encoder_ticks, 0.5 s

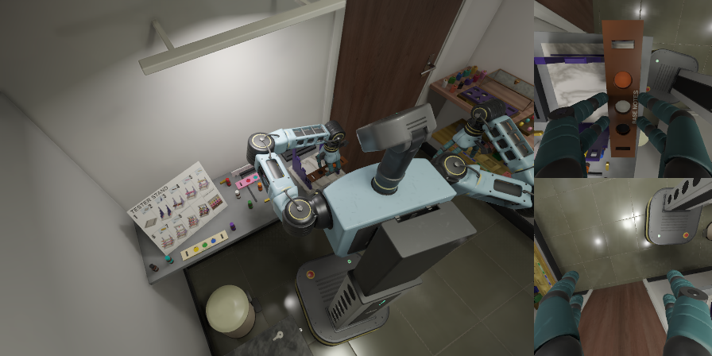R joints 108 133 -83 139 -83 112 97, 193 -453 214, 0 1 -100, 2 100 1, 112, tips 19 -66 131, 19 66 131, -19 66 131, -19 -66 131. L joints 95 13 -102 102 -88 79 -79, 386 -25 101, 1 1 -100, -98 -22 -1, 37, tips 19 26 131, 19 -27 131, -19 -26 131, -19 27 131. Torso joints 662. Base. Camera -263 374 1061, 58 -11 -81, -29 -95 -8
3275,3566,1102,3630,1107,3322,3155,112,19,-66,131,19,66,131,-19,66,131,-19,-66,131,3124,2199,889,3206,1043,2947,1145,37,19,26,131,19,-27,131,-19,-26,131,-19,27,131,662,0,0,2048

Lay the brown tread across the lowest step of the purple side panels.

3275,3566,1102,3630,1107,3322,3155,112,19,-66,131,19,66,131,-19,66,131,-19,-66,131,3105,2222,860,3220,1009,2926,1142,22,19,20,130,19,-18,129,-19,-17,129,-19,17,129,662,0,0,2048
